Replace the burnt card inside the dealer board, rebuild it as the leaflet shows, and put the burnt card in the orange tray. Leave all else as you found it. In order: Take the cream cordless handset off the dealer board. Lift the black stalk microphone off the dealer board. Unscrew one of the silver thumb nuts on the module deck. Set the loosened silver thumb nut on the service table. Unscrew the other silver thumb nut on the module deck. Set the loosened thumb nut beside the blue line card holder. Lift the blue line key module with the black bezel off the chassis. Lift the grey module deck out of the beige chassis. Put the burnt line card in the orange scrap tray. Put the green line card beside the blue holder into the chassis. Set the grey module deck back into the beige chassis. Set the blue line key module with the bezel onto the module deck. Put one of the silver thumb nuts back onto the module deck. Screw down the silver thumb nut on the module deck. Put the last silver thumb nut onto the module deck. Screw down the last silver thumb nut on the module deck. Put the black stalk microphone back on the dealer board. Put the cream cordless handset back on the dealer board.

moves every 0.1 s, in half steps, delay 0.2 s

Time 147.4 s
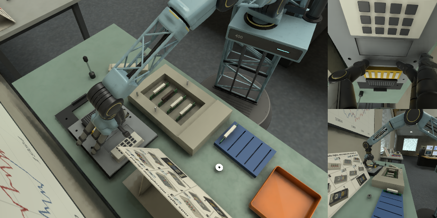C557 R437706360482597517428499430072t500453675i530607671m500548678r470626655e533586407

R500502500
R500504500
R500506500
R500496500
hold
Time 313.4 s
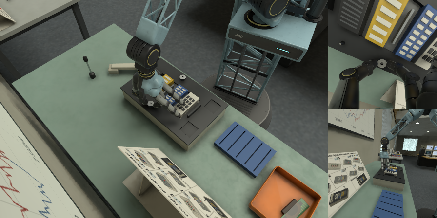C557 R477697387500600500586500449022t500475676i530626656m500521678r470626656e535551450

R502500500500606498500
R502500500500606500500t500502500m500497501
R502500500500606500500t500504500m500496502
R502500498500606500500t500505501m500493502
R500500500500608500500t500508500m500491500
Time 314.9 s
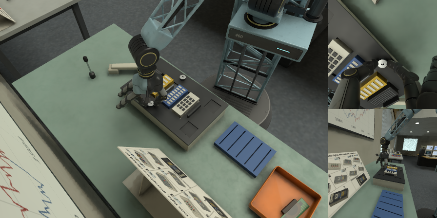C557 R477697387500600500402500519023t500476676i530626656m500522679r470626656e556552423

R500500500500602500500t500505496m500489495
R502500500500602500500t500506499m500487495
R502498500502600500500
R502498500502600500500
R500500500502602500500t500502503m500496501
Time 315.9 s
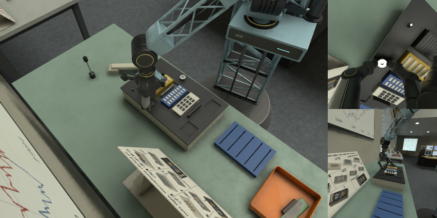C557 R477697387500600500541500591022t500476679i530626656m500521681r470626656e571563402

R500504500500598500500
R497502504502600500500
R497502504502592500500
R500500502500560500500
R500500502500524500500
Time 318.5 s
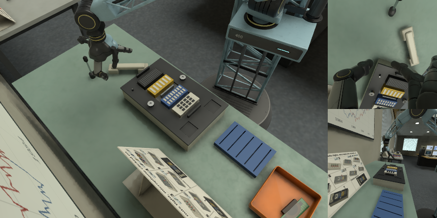C557 R427681425500600503533497594046t500464676i530625656m500534678r470625657e535571418

R396486580500438500500
R410488569500446502500
R429494553500456502500
R452500535500470502500
R472504522500482502500
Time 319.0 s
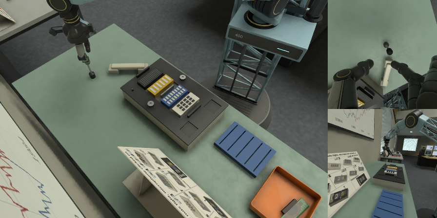C557 R403678443499600504482496598046t500464676i530625656m500534678r470625657e515580435

R489504508
hold
R500500500
hold
hold
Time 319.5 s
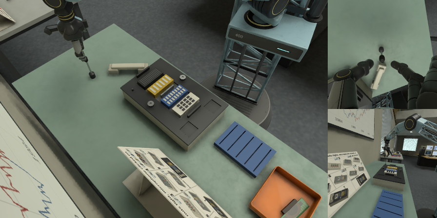C557 R399678446498600504474496596046t500464676i530625656m500534678r470625657e512582437

hold
R500510500t500503500m500497500
R502520500t500504500m500495500
R502538500500500498500t500504500
R502546500t500504500m500495500
R500542500t500504500m500495500
R500528500t500504500m500495500
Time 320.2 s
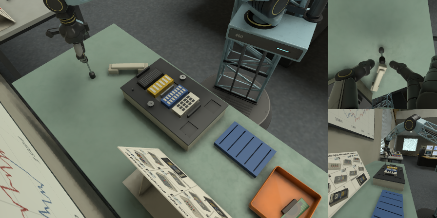C557 R399685446499600504474496597038t500468676i530625656m500529678r470625657e511584437

R502512500t500504500m500495500
R500506500t500504500m500495500
Rt500504500m500495500
Rt500504500m500495500
Rt500504500m500495500
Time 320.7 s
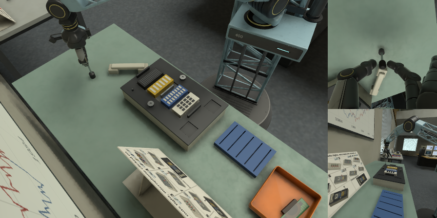C557 R399689446499600504474496597025t500473676i530625656m500521678r470625657e510586436

Rt500504500m500495500
Rt500504500m500495500
Rt500499500m500499500
Rt500509496i500496503m500484493r500497503
Rt500519492i500493506m500470484r500493506
Rt500527487i500493506m500461476r500493506
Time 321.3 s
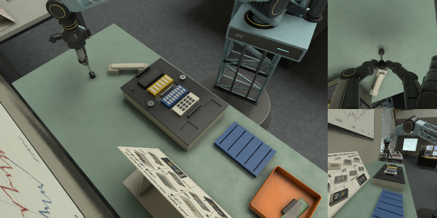C557 R399689446499600504474496597016t500477676i530624657m500516678r470625657e510586436

Rt500526488i500492506m500462478r500492506
Rt500526488i500492506r500492506
R500494500i500492506r500492506
R500486500i500492505r500492505
R507480497502494500500t500525489i500492505r500492505
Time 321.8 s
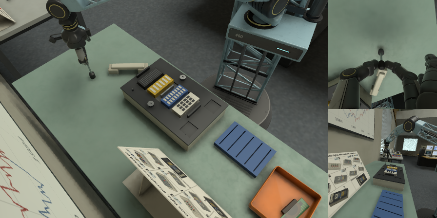C557 R399689446499600504474496597013t500479674i530613666m500515677r470613666e510586437

R516478490500484500500i500492505r500492505
R529476480500468500500i500492505r500492505
R545470471500452500500i500492504r500493504
R564464458500430500500
R582458446500412500500
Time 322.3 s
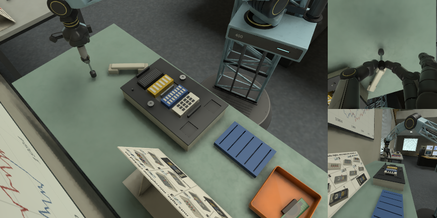C557 R404683443498600504455496589013t500479674i530601674m500515677r470601674e515578436

R592454444500400500500i500496501r500498501
R599452439500394500500
R602450435502390498500
R604450434502388498500e579428527
R600452435500390498500
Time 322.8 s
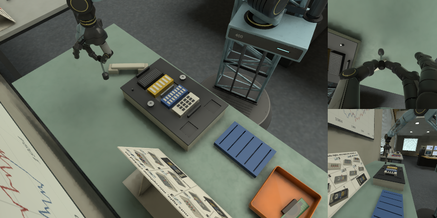C557 R427672428495600501403495523013t500479674i530594676m500515677r470598675e535556440

R593456440500398498500
R579460448500410498500
R566468458500426498500
R549476469501446496500
R531484481501466496500
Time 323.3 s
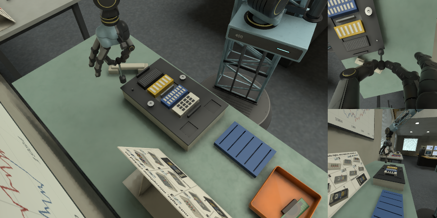C557 R449662414495600498418495442013t500479674i530594676m500515677r470598675e551542448

R516492488500480498500
R507496495
hold
hold
hold
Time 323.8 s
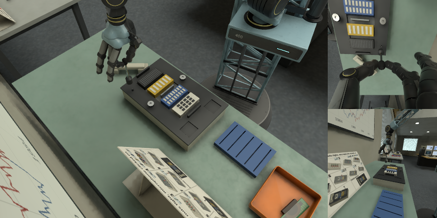C557 R454660411496600497430495429013t500479674i530594676m500515677r470598675e553541450

hold
R500500500
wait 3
R503504494
R506512489
R511522483500500502500
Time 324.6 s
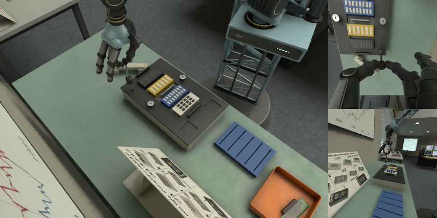C557 R454660411497600497430496429013t500479674i530594676m500515677r470598675e553541450

R513526482
R512524488
R505520495
R500512500
R500504500
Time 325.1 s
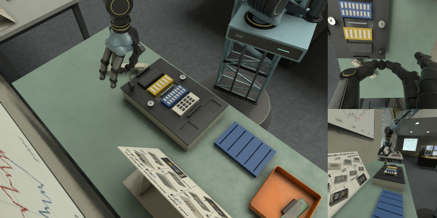C557 R456666407496600497430495429013t500479674i530594676m500515677r470598675e553542448

hold
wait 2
R500502500
R500504500
R500506500
R500506500
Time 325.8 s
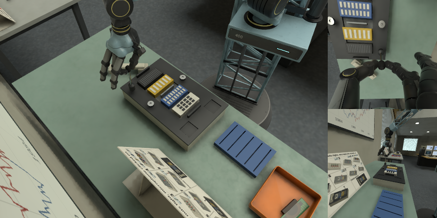C557 R456667407496600497430495429013t500479674i530594676m500515677r470598675e552542448

R500506500
R500508500
R500508500
R500506500
R500506500
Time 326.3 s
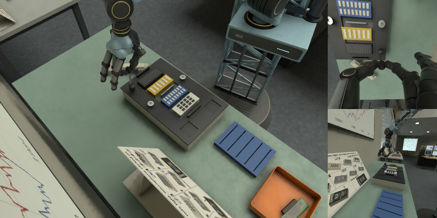C557 R456669407496600497430495429013t500479674i530594676m500515677r470598675e551543447

R502506500
R500506500
R500506500
R500506500
R500508500
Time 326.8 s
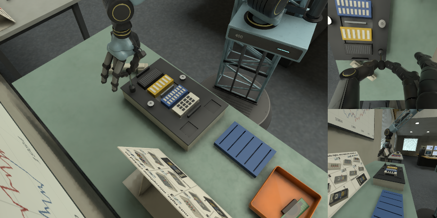C557 R456670407496600497430495429013t500479674i530594676m500515677r470598675e551543447

hold
R500508498502500500500
hold
R502506498502500498500
R502506500
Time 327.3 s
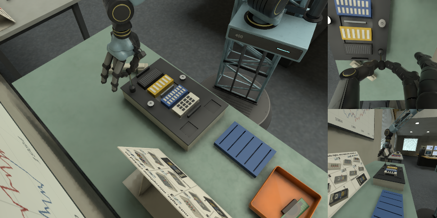C557 R456671407496600498430495429013t500479674i530594676m500515677r470598675e551543446

R500506500500500498500
R500500500500500500500
hold
hold
hold
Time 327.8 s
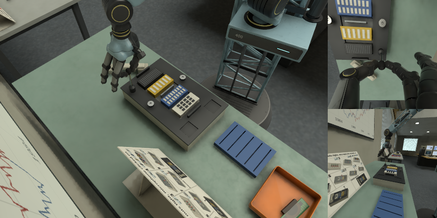C557 R456670407496600498430496429013t500479674i530594676m500515677r470598675e551543446

hold
R500498500
hold
R500496500
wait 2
Rt500515495m500467483r500498501
Rt500501503i500499501m500493499r500497501
Rt500467510i500498502m500533509r500495502
Rt500441505i500497502m500567504r500494502
Rt500440500m500568500
R500502500t500455493i500498501m500545494
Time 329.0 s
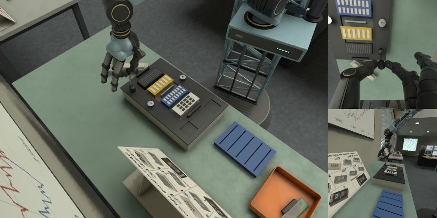C557 R456670407496600498430496429039t500465682i530593677m500528683r470594677e551543446

Rt500476493m500521494
Rt500487495m500509496
Rt500491496m500505498
R500494500t500499498i500496500m500499499r500496500
R500484500t500505499i500493500m500494500r500492500
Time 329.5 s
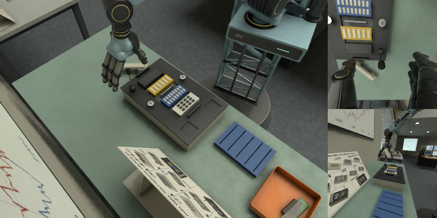C557 R456670407496600498430496429152t500410677i530591678m500589679r470591678e551543446

R500468502500498500500t500509500i500490500m500491500r500490500
R499454508500496500500t500510500i500490500m500490500r500490500
R494452527500488500500t500510500i500490500m500490500r500490500
R487462557502474498500t500508499i500490499m500490499r500490499
R478476588502460498500t500507499i500490499m500490499r500489499
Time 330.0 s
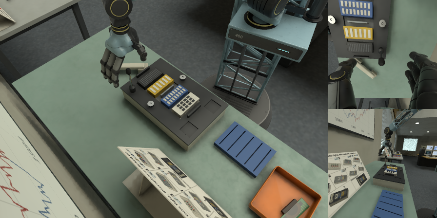C557 R456663408496600498431496428137t500418677i530578679m500579679r470578678e553541449

R474492611502448498500t500506499i500490499m500490499r500489500
R470504625502444498500t500507500i500490500m500490500r500489501
R471514629503442496500t500508500i500489500m500489500r500489500
R473532619503444496500t500509500i500488500m500489500r500488500
R475552605502450498500t500509500i500488500m500488500r500488500
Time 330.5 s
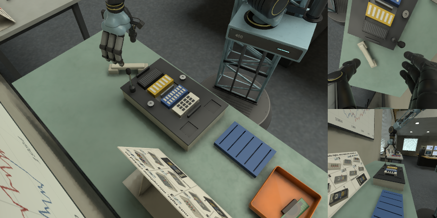C557 R450660433498600499465498406111t500429676i530563678m500563678r470562678e550539462

R481570580502464498500t500509500i500488500m500488500r500488500
R490586551502478498500t500510500i500488500m500488500r500489500
R496594526500488500500t500510500i500488500m500488500r500489500
R498596510t500510500i500495500m500490500r500495500
R499590504t500510500i500495500m500495500r500495500
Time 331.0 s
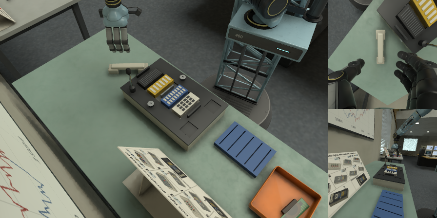C557 R445676454501600500498500400081t500441676i530545678m500545678r470544678e539544468

R500586498t500511500i500496500m500496500r500496500
R500570498t500511500m500498500
R502548498t500502500i500499500r500498500
R502526500t500510498i500493499m500493499r500493499
Rt500502500i500499500m500499500r500499500
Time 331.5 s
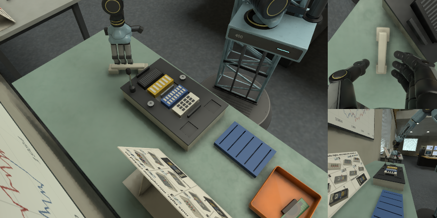C557 R445697455500600500499500400059t500455676i530538678m500537678r470537678e529551466

Rt500505500m500501500r500501500
hold
hold
hold
R500510498t500503500i500497500m500497500r500496500
R503522496t500505500i500496500m500496500
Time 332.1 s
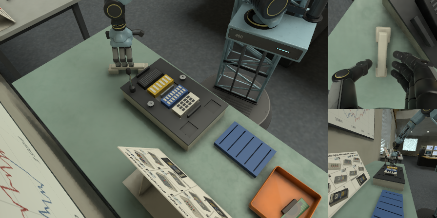C557 R445699455500600500499500400053t500461676i530536678m500537678r470537678e529551466

R503540496t500505500i500495500m500496500r500495500
R502548498502500500500t500505500i500496500m500496500r500495500
R500544500t500505500i500496500m500496500r500496500
R502532498t500505500i500496500m500496500r500496500
R500516500t500505500i500496500m500496500r500496500
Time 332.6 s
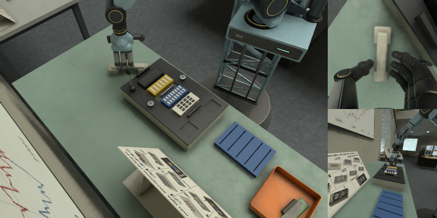C557 R446707454500600500499500400043t500466676i530531678m500532678r470531678e524556465

Rt500505500i500496500m500496500r500496500
Rt500500501i500496500m500496500r500496500
Rt500499500i500496500m500496500r500496500
Ri500496500m500496500r500496500
Ri500496500m500496500r500496500
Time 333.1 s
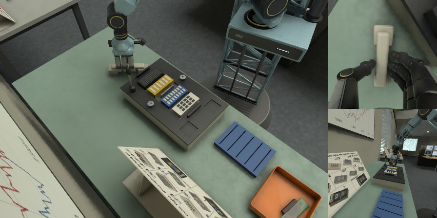C557 R445710454500600500499500400032t500470676i530525678m500525678r470525678e523557464

Ri500496500m500496500r500495500
Ri500501500m500496500r500501500
Rm500496500
Rt500504499i500498500m500499500r500498500
Rt500512497i500494499m500496499r500493499
Rt500518494i500490497m500492497r500489497
Rt500520493i500490496m500490496r500490496
R500494500m500489496r500489496
R500484500i500490497
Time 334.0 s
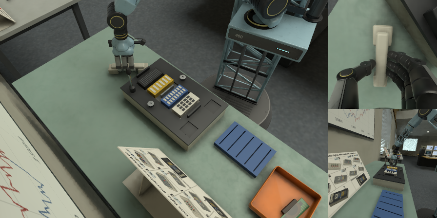C557 R445710454500600500499500400027t500471676i530521678m500521678r470521678e523557465

R500462500m500490497
R500438498
R500414498
R500402500e548460506
R500396500e550460506
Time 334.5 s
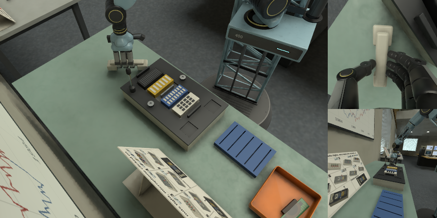C557 R446699454500600500499500400026t500471675i530521678m500521678r470521678e529551466

R500394500e549464508
R500394500
R500394500
R508396489500496498500
R524402476500492498500
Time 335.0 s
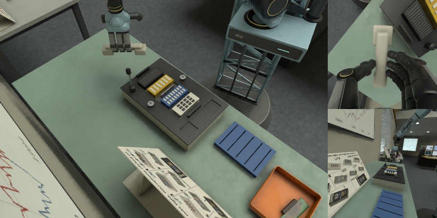C557 R446673454499600500499500400026t500471675i530521678m500521678r470521678e542542468

R546416453500488500500
R568436432500482500500
R582458416500478500500
R592478407500476498500
R596490404500474498500
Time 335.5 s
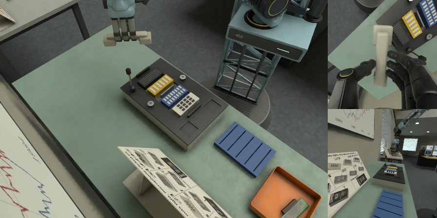C557 R458654441499600500511500401026t500471675i530521678m500521678r470521678e558534469

R597494402500474498500
R597494402500474500500
R597494402500474500500
R598496404500474498500
R596494404500472498500
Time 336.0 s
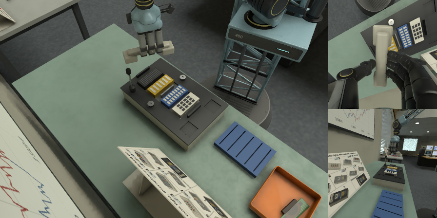C557 R482653417499600501533501406026t500471675i530521678m500521678r470521678e571529467

R598496404500472498500
R597494402498474500500
R599494402498474500500
R597496402498474498500
R594506408500474498500
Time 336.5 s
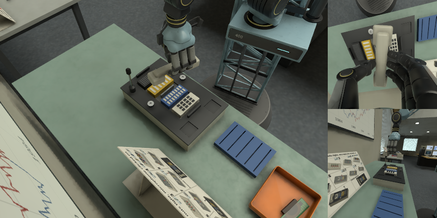C557 R507652392499600500554501416026t500471675i530521678m500521678r470521678e579528464

R587520413500476498500
R575542425498480500500
R558564444498486500500
R536584467498490500500
R515592484
